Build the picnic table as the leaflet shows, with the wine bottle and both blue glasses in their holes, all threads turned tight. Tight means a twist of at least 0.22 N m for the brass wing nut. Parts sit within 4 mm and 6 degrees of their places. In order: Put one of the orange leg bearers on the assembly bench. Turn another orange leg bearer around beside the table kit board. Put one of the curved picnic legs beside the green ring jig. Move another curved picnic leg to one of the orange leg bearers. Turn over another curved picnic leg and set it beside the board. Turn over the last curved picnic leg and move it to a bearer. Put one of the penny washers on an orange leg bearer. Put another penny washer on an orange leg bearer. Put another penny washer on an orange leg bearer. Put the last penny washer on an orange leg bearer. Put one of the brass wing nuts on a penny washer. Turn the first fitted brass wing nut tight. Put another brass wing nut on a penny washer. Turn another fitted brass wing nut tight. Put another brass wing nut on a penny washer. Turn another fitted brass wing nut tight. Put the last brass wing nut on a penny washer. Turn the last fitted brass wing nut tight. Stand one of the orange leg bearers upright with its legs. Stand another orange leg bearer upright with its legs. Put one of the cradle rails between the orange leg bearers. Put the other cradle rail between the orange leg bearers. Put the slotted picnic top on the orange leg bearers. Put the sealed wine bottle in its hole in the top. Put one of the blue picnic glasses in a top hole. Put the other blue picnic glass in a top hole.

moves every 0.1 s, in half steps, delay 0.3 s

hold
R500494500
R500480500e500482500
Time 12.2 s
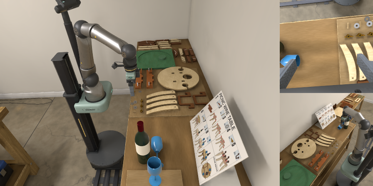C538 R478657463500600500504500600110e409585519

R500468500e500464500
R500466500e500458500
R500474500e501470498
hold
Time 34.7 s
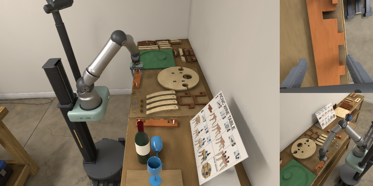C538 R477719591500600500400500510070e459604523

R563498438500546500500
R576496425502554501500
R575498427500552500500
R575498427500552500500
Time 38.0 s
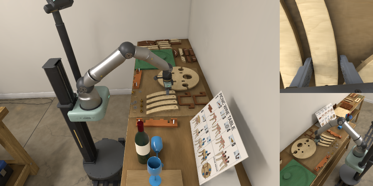C538 R535729535500600500494500600048e472615502

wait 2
R500468500
R500436500
R500424500
R500430504499498502500
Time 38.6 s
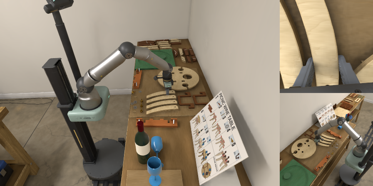C538 R535729535500600500494500600041e472615502

R489444521499478502500
R477464543500456500500
R467486562500436500500e495494504
R462500573500424500500e503504507
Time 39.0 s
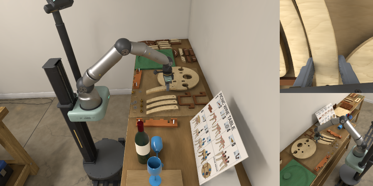C538 R536716535500600500494500600041e466608501

R460504577500420500500
R459504578500418500500
R459504578500418500500
R460504577499418502500
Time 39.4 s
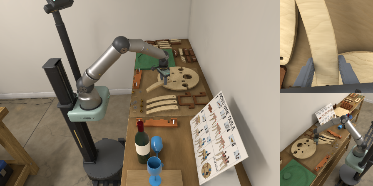C538 R530709546500600500457500590041e464606502

R460504577499418502500
R460504577500418500500
R460504577500418500500e518522521
R459504578500418500500
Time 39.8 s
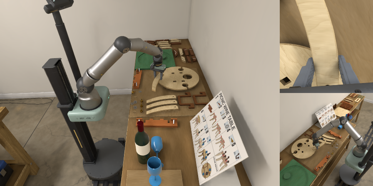C538 R520710565500600500408500540041e466608507

R462504578502418501500
R460504577500420500500
R460504577500420500500
R459504578500418500500
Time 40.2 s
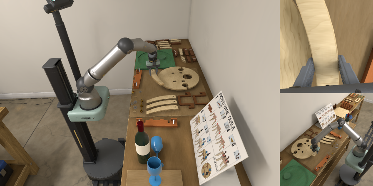C538 R511711582500600500403500477041e470613512

R460504577501418498500
R460504577501418498500e510538544
R459502578500418500500e509542549
R463504572500424500500
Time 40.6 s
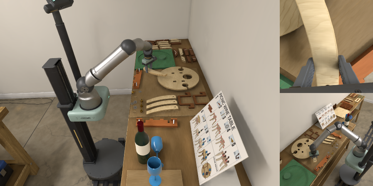C538 R502712599500600500435500424041e472619521

R476502544500454500500
R493500515
hold
R500500500503500499500
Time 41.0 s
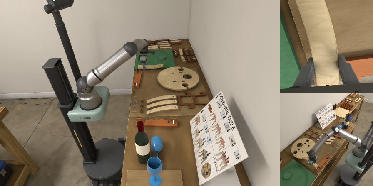C538 R494713614500600500484500401041e474627532

hold
R501498498500500500500
hold
hold
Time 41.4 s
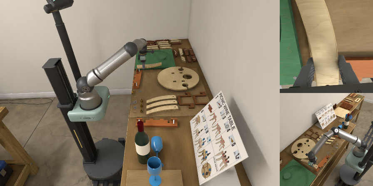C538 R492713618500600501497501400041e474628533

R500500500
R500504500498500499500
R500508500497500501500
R499508502
R500506500
